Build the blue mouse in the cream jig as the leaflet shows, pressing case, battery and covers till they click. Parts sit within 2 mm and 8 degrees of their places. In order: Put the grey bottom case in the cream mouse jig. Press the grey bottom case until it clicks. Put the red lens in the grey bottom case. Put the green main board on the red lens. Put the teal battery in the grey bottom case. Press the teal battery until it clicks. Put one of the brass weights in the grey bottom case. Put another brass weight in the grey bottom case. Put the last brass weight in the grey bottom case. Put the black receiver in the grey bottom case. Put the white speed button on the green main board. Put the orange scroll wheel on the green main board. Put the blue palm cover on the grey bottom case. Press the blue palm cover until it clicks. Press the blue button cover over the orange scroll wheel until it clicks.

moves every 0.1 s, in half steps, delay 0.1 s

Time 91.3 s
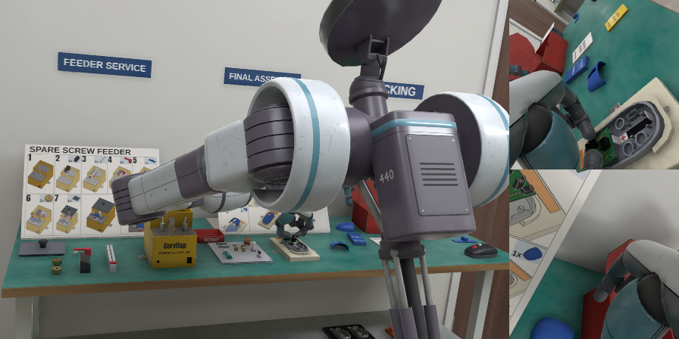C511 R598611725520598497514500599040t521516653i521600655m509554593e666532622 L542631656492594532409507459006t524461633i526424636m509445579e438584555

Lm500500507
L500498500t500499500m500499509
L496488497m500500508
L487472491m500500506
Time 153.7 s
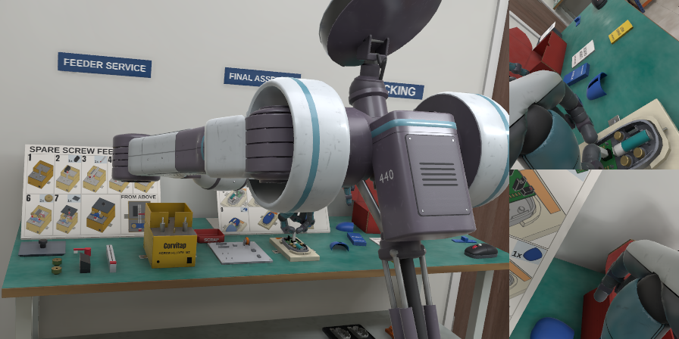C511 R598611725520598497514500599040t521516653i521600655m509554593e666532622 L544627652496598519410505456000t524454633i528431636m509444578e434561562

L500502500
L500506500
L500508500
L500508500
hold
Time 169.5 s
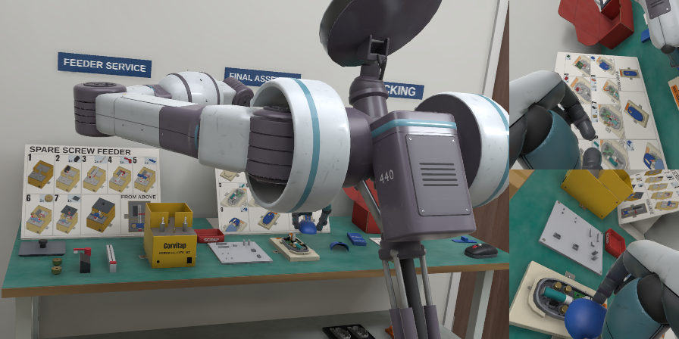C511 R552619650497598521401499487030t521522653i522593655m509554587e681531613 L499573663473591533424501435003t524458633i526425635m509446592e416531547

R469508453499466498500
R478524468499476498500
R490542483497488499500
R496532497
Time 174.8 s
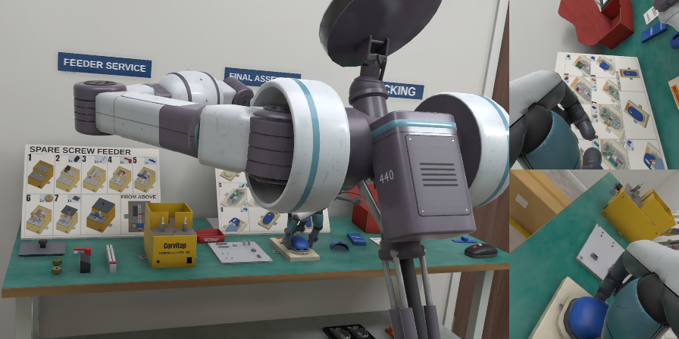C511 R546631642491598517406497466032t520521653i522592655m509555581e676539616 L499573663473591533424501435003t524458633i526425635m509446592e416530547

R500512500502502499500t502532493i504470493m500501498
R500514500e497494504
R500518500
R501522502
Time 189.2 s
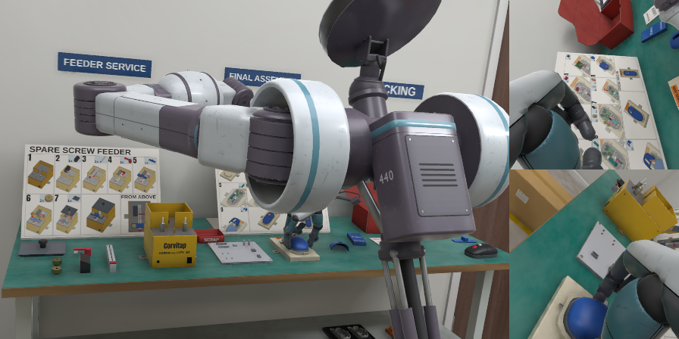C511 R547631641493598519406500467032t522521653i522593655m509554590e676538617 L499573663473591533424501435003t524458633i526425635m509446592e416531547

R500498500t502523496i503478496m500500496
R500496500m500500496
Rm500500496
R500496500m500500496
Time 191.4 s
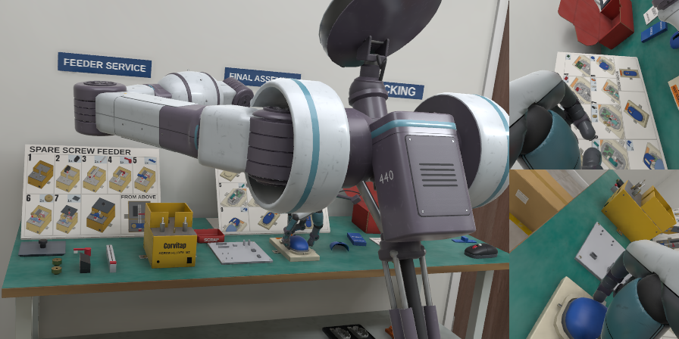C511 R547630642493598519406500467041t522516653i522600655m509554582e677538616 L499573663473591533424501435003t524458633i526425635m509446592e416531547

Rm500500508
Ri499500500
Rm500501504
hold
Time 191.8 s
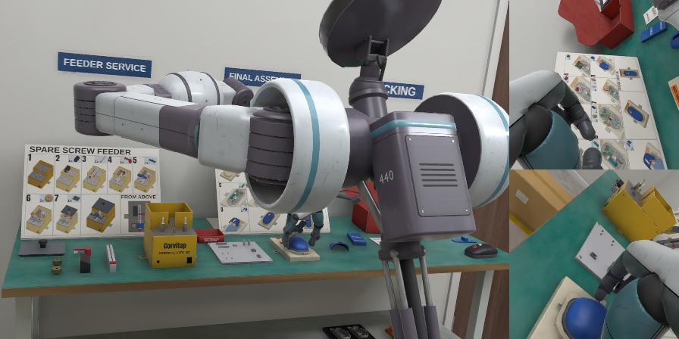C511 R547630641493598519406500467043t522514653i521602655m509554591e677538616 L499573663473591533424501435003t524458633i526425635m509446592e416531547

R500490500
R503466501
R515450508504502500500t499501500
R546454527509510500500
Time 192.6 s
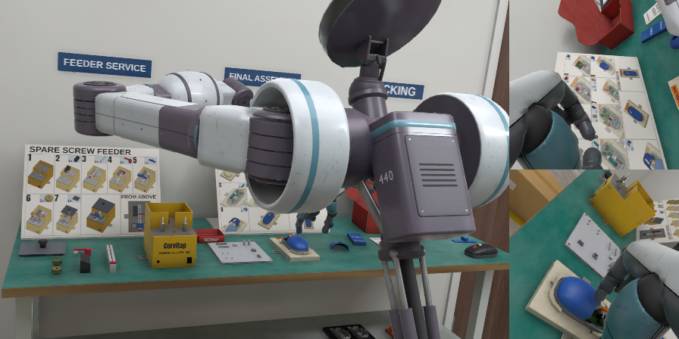C511 R562620651494596529403500477043t521515653i521602655m509554593e692534604 L499573663473591533424501435003t524458633i526425635m509446592e416531547

R590506555516520501500
R584512553517518503500
R568528541512514503500
R540540523507508501500
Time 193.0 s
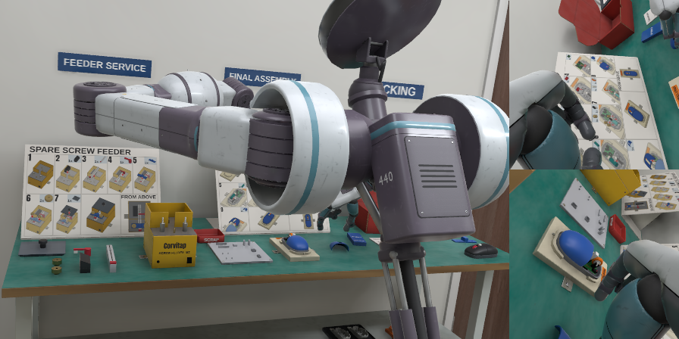C511 R580622663496592539400500491043t521515653i521601655m509554593e702536594 L499573663473591533424501435003t524458633i526425635m509446592e415531547

R513540509
R501524502
R498508501
hold
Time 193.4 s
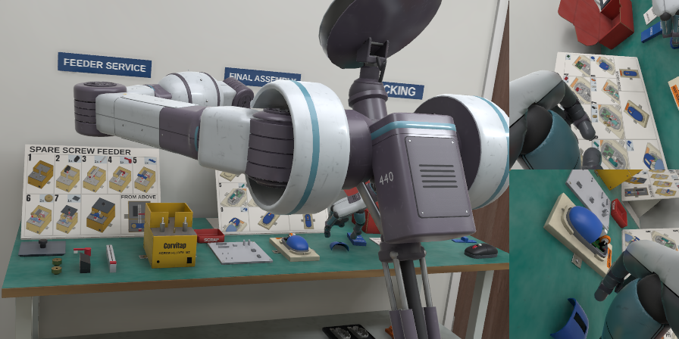C511 R583629665497591541400500493043t521515653i521601655m509554593e702538594 L499573663473591533424501435003t524458633i526425635m509446592e416531547

hold
R500514500e497496504
R500530500e493500508
R500536500502500499500
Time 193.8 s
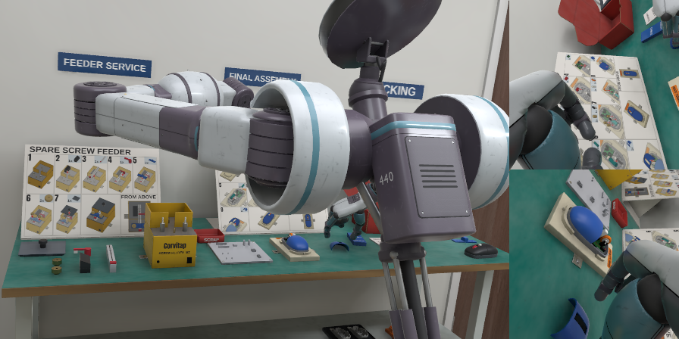C511 R583630665497591541400500493043t521515653i521601655m509554593e701537595 L499573663473591533424501435003t524458633i526425635m509446592e416530547

R501532497
R500522500
R499518498
R500510500
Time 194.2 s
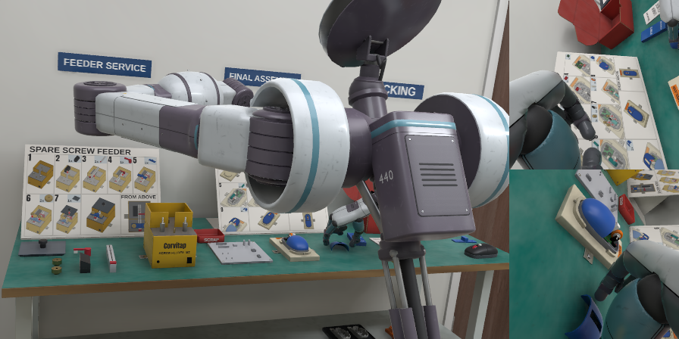C511 R583636665497591542400500493043t521515653i521601655m509554593e700539596 L499573663473591533424501435003t524458633i526425635m509446592e416531547

R500504500
hold
Rt501500500
Ri501500499
R501502502
R501500502
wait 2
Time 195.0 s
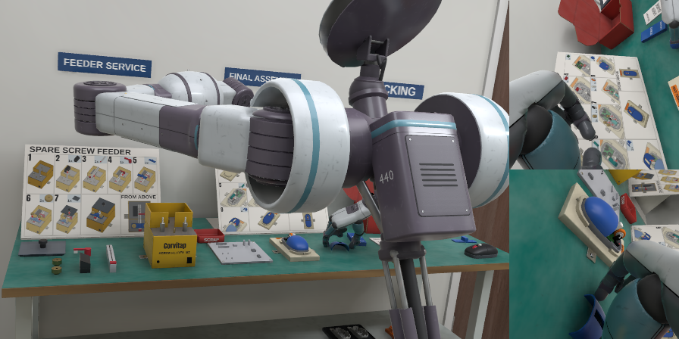C511 R583637665497591542400500493042t521515653i522601654m509554593e700539596 L499573663473591533424501435003t524458633i526425635m509446592e416531547

R500500500t500503500i500496501
Rt500505500i500494501
hold
Rt500504500i500495500
Rt500504500i500494500
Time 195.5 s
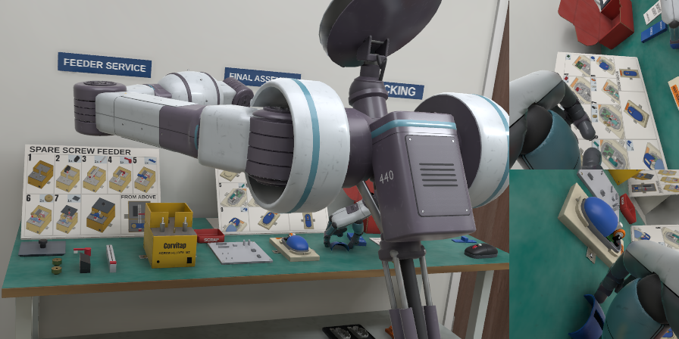C511 R583637665497591542400500493036t521519653i521597655m509554593e700539596 L499573663473591533424501435003t524458633i526425635m509446592e416531547

Ri501494500
Rt500504500i501494500
Rt500499500i500498500
Rt501505499i501493499m500500499
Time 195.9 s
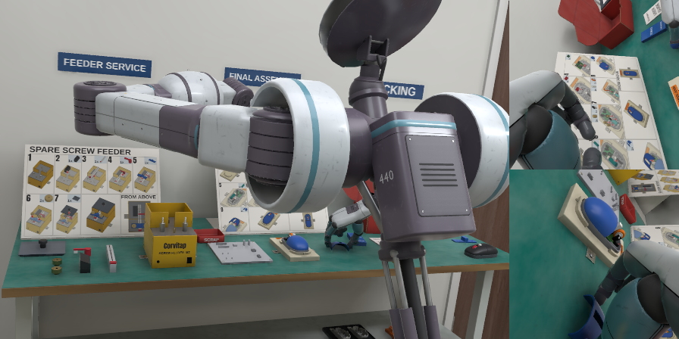C511 R583637665497591542400500493032t521521653i521593655m509554593e700539596 L499573663473591533424501435003t524458633i526425635m509446592e416531547

Rt501512498i502487497m500499496
Rt501517497i502482496
Rm500500496
R500486500t501517497i502484497m500500496
R500460500m500500496
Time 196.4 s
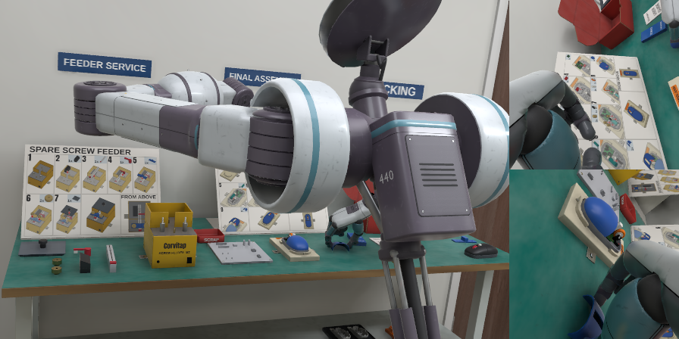C511 R583637665497591542400500493027t521524653i522590654m509554588e700539596 L499573663473591533424501435003t524458633i526425635m509446592e416531547

R488432497500498500500m500500496
R466416489500494500500m500500496e497476504
R437428483500488500500
R409458476500482500500m500500496
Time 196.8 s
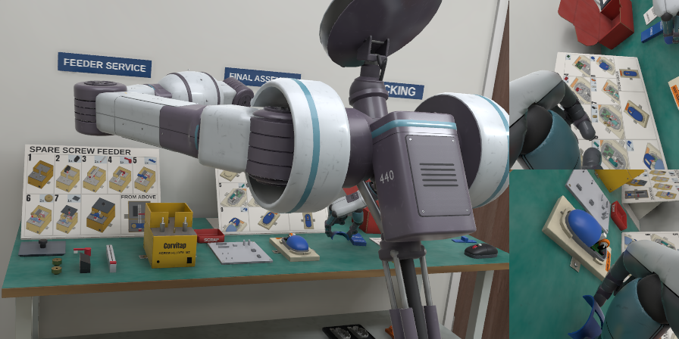C511 R579623663496590542400500490027t521524653i522589654m509554583e700535596 L499573663473591533424501435003t524458633i526425635m509446592e416530547

R393490470499480498500
R389500470499478498500e431498565
R389502470500478500500m500502498e425494566
R393504470501480502500e427494561
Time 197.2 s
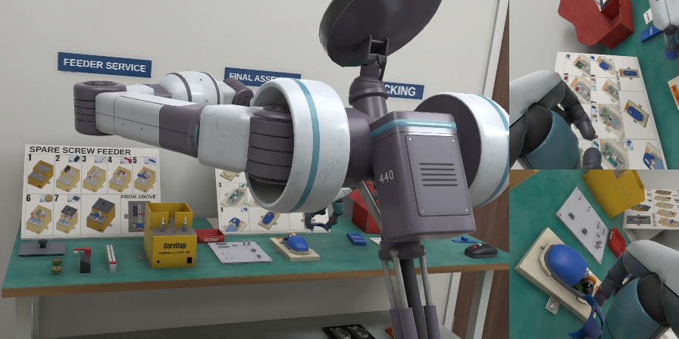C511 R557620657490591541403501476027t521524653i522589654m509554580e686534609 L499573663473591533424501435003t524458633i526425635m509446592e416530547

R417518475500484500500
R454532486500490500500
R484534494
R499522498
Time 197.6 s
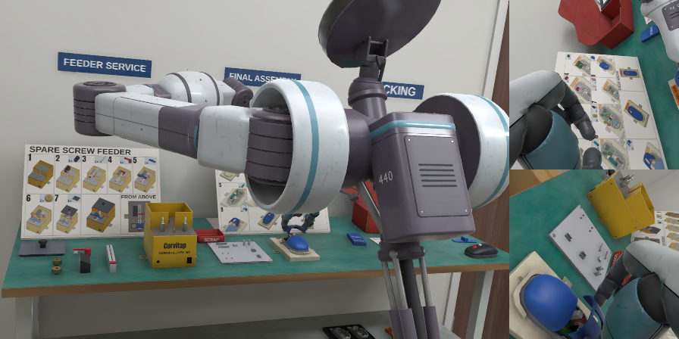C511 R543624653487591540406501466028t521524653i522589654m509556578e677536616 L498573663473591533424501435003t524458633i526425635m509446592e416531547

hold
hold
hold
R500504500
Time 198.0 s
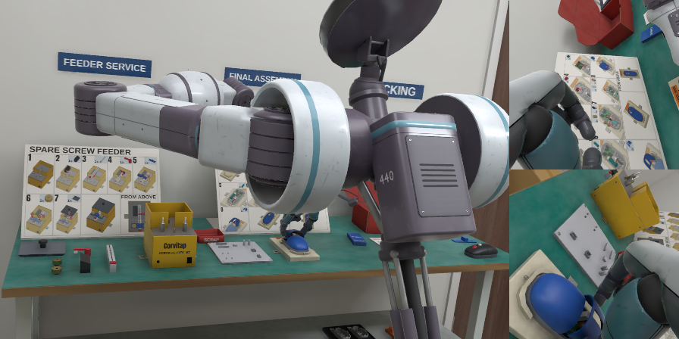C511 R543626653486591540406501466029t521524653i522590654m509556578e677537616 L499573663473591533424501435003t524458633i526425635m509446592e416531547

R500508500
R498512501
R498510501
R500508500
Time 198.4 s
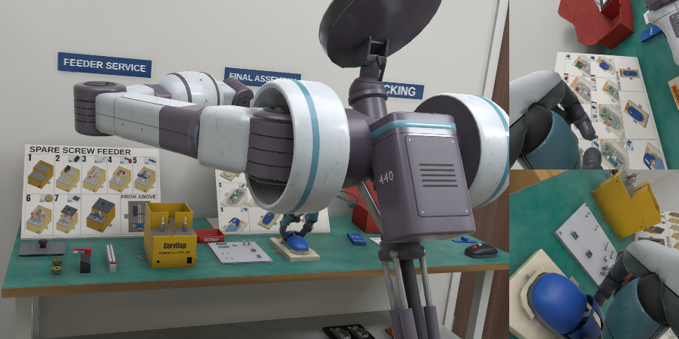C511 R542627653486591540406501466029t521524653i522590654m509556578e676538617 L499573663473591533424501435003t524458633i526425635m509446592e416531547

R500506500
R500506500
R500506500t502516497
R500508500
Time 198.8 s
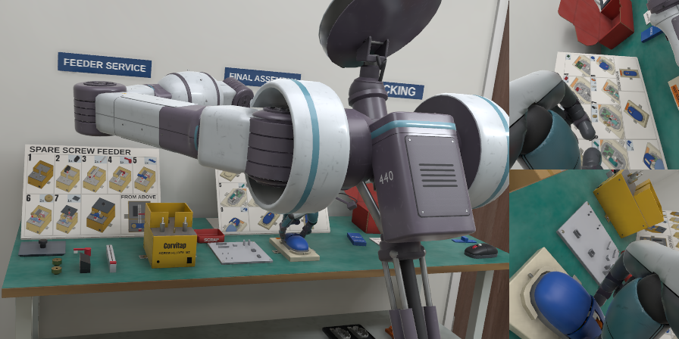C511 R542628653486591540406501466029t521524653i522590654m509556578e676538617 L499573663473591533424501435003t524458633i526425635m509446592e416531547

R500508500
R500508500
R500500500
hold
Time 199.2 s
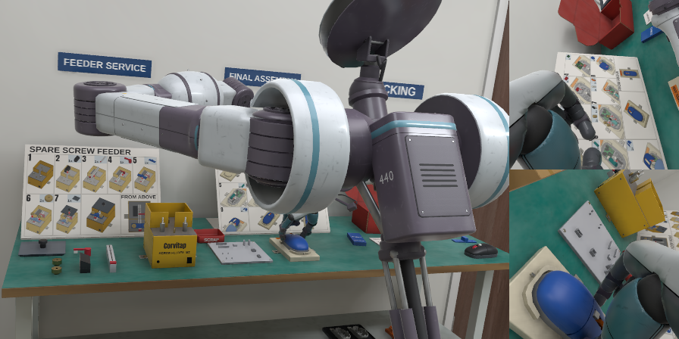C511 R542629653486591540406500466029t521523653i522590654m509556578e676539617 L499573663473591533424501435003t524458633i526425635m509446592e416531547

hold
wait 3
R500498500
R500496500
R500494500
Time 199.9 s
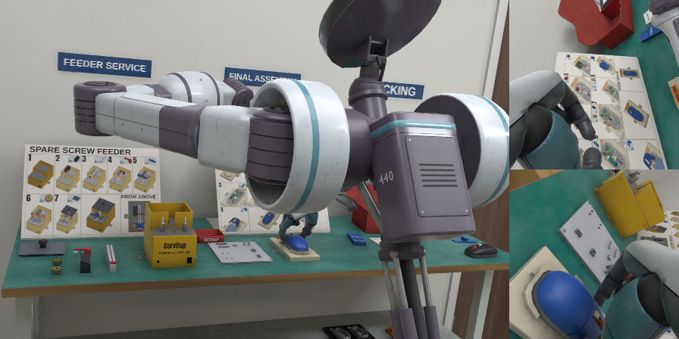C511 R542629653486591540406500466029t522523653i522590654m509556578e676539617 L499573663473591533424501435003t524458633i526425635m509446592e416531547

hold
Rt502517497i502484497
hold
Rt501513498i501488498
Rt500504500i500496500
Rt500499500i500501500
hold
Rt500499500i500501500
Rt500499500i500501500
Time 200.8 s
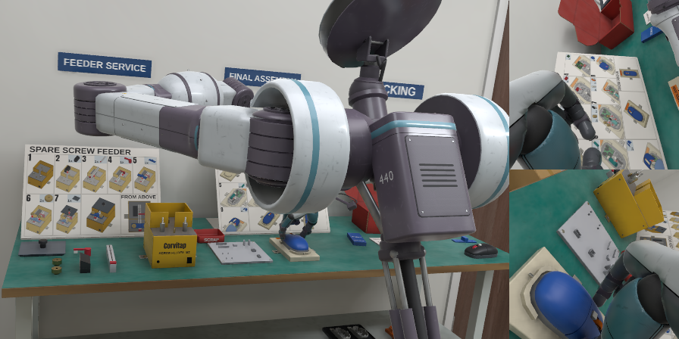C511 R542629653486591540406500466031t522522653i522591655m509556578e676538617 L499573663473591533424501435003t524458633i526425635m509446592e416531547

Rt500497500i499503500
Rt500494500i499507500m500499504
Rt500493500i500508500m500498508
Rt500496500m500498509
Rm500499509
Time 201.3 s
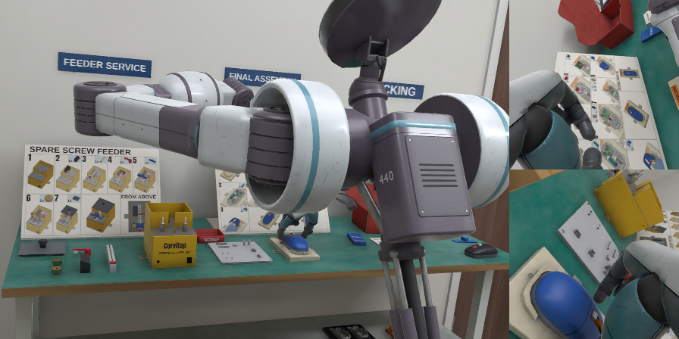C511 R542629653486591540406501466040t521516653i521599655m509554586e676538617 L499573663473591533424501435003t524458633i526425635m509446592e416531547

Ri500501500m500500506
Rm500501504
R500498500
R500494500m500501501
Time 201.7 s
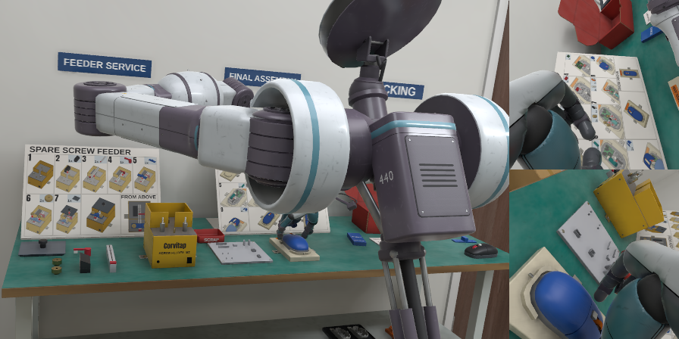C511 R542629653486591540406501466041t522516653i522600655m509554592e676538617 L499573663473591533424501435003t524458633i526425635m509446592e416531547

R502476499
R503454496
R515430489
R528418480e544466471
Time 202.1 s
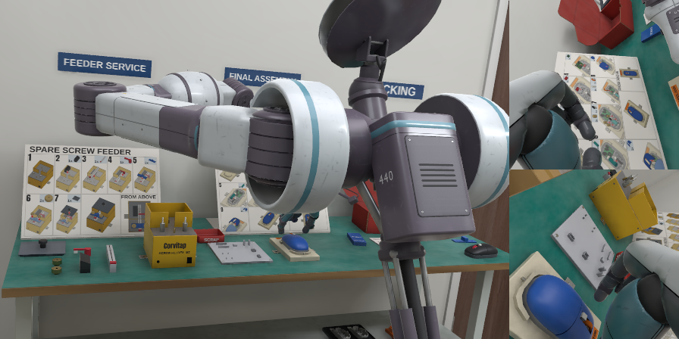C511 R543620652486591540406501466041t522516653i522600655m509555592e679536615 L499573663473591533424501435003t524458633i526425635m509446592e416531547

R544422471e554472459
R550432466498500501500e556480454
R546450470e553484458
R534468478
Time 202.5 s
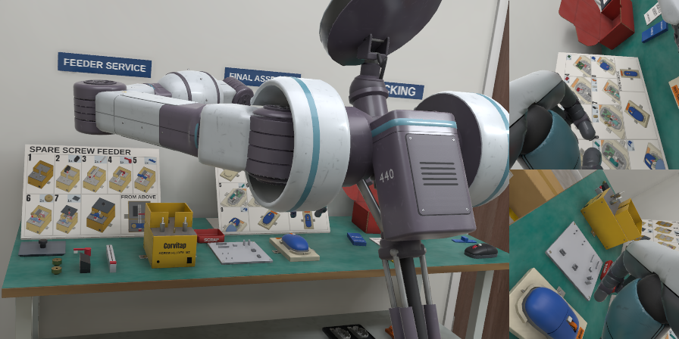C511 R553606646486590540406500467041t522516653i522600655m509555592e690531606 L499573663473591533424501435003t524458633i526425635m509446592e416531547

R516484488
hold
hold
hold
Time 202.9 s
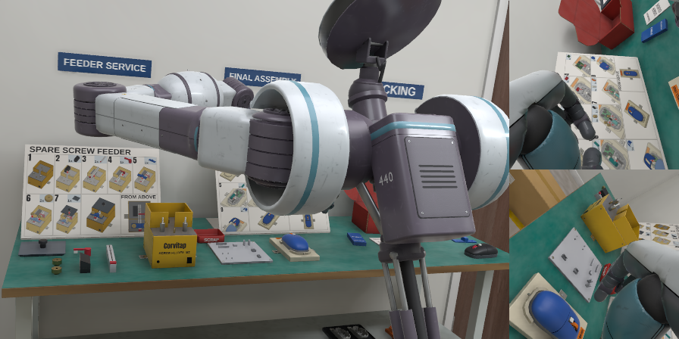C511 R555604644486591540406500466041t522516653i522600655m509555592e692530604 L499573663473591533424501435003t524458633i526425635m509446592e415531547

hold
hold
hold
hold
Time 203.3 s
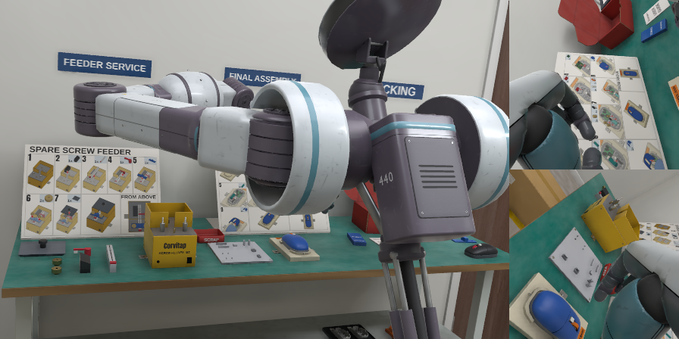C511 R555604644486591540406500466041t522516653i522600655m509555592e692530604 L499573663473591533424501435003t524458633i526425635m509446592e416531547

hold
hold
hold
hold
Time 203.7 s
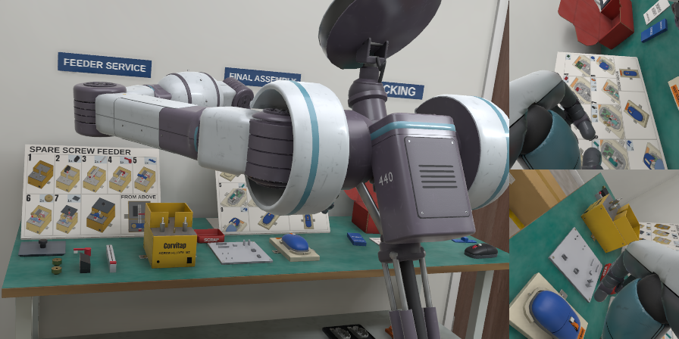C511 R555604644486591540406500466041t522516653i522600655m509555592e692530604 L499573663473591533424501435003t524458633i526425635m509446592e416531547

done
